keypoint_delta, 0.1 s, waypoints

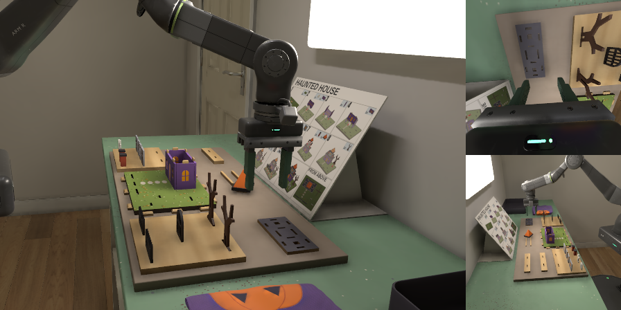R 75 260 776, -1 100 1, -95 -1 -31, 58. Base. Camera 366, 1 26 97, 100 -4 0

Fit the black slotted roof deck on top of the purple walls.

R535516464502500499502500498 B500500500
